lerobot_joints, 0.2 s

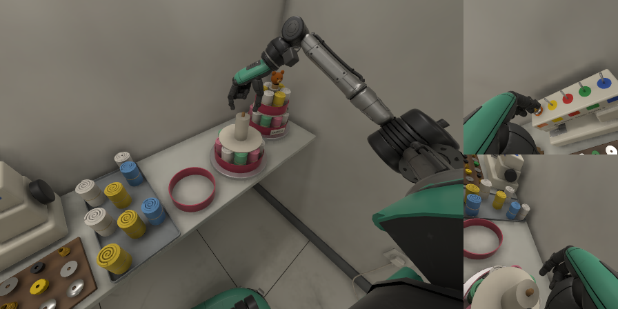R joints 70 55 -42 83 95 -84 -38, 557 -278 228, -2 1 -100, 49 87 -1, 35, tips 15 12 124, 15 81 125, 7 43 72, -10 40 62, -21 39 56. L joints 113 105 -71 133 79 -97 54, 352 418 340, 1 0 -100, -86 -51 -1, 96, tips 15 12 123, 21 -106 124, 4 -106 125, -13 -107 122, -28 -104 102. Torso joints 239. Base. Head -24 39. Camera 134 -35 512, 62 -32 -72, -40 -91 5
{"right_j1.pos": 69.7, "right_j2.pos": 54.5, "right_j3.pos": -41.9, "right_j4.pos": 83.3, "right_j5.pos": 94.8, "right_j6.pos": -84.4, "right_j7.pos": -38.3, "right_grip.pos": 36, "right_thumb_x.pos": 15.0, "right_thumb_y.pos": 12.0, "right_thumb_z.pos": 124.4, "right_index_x.pos": 15.0, "right_index_y.pos": 80.8, "right_index_z.pos": 125.4, "right_middle_x.pos": 6.5, "right_middle_y.pos": 43.0, "right_middle_z.pos": 71.8, "right_ring_x.pos": -10.0, "right_ring_y.pos": 40.1, "right_ring_z.pos": 61.9, "right_little_x.pos": -21.4, "right_little_y.pos": 38.8, "right_little_z.pos": 56.0, "left_j1.pos": 113.4, "left_j2.pos": 105.1, "left_j3.pos": -70.9, "left_j4.pos": 133.3, "left_j5.pos": 79.1, "left_j6.pos": -96.9, "left_j7.pos": 53.8, "left_grip.pos": 100, "left_thumb_x.pos": 15.1, "left_thumb_y.pos": 12.0, "left_thumb_z.pos": 123.1, "left_index_x.pos": 21.1, "left_index_y.pos": -105.7, "left_index_z.pos": 124.2, "left_middle_x.pos": 4.0, "left_middle_y.pos": -106.2, "left_middle_z.pos": 125.3, "left_ring_x.pos": -12.5, "left_ring_y.pos": -106.9, "left_ring_z.pos": 121.6, "left_little_x.pos": -28.1, "left_little_y.pos": -104.4, "left_little_z.pos": 102.2, "t1.pos": 239.3, "forward.pos": 0.0, "left.pos": 0.0, "turn_left.pos": 0.0, "pan.pos": -23.9, "tilt.pos": 39.0}

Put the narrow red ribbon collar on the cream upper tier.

{"right_j1.pos": 70.3, "right_j2.pos": 54.3, "right_j3.pos": -41.8, "right_j4.pos": 83.2, "right_j5.pos": 94.8, "right_j6.pos": -84.9, "right_j7.pos": -38.1, "right_grip.pos": 37, "right_thumb_x.pos": 15.2, "right_thumb_y.pos": 11.5, "right_thumb_z.pos": 124.4, "right_index_x.pos": 15.0, "right_index_y.pos": 80.4, "right_index_z.pos": 125.4, "right_middle_x.pos": 5.7, "right_middle_y.pos": 43.4, "right_middle_z.pos": 73.3, "right_ring_x.pos": -10.0, "right_ring_y.pos": 40.1, "right_ring_z.pos": 64.1, "right_little_x.pos": -21.4, "right_little_y.pos": 39.5, "right_little_z.pos": 59.2, "left_j1.pos": 113.3, "left_j2.pos": 105.1, "left_j3.pos": -70.9, "left_j4.pos": 133.3, "left_j5.pos": 79.1, "left_j6.pos": -96.9, "left_j7.pos": 53.8, "left_grip.pos": 100, "left_thumb_x.pos": 15.1, "left_thumb_y.pos": 12.0, "left_thumb_z.pos": 123.1, "left_index_x.pos": 21.1, "left_index_y.pos": -105.7, "left_index_z.pos": 124.2, "left_middle_x.pos": 4.0, "left_middle_y.pos": -106.2, "left_middle_z.pos": 125.3, "left_ring_x.pos": -12.5, "left_ring_y.pos": -106.9, "left_ring_z.pos": 121.6, "left_little_x.pos": -28.1, "left_little_y.pos": -104.4, "left_little_z.pos": 102.2, "t1.pos": 239.3, "forward.pos": 0.0, "left.pos": 0.0, "turn_left.pos": 0.0, "pan.pos": -24.0, "tilt.pos": 39.0}
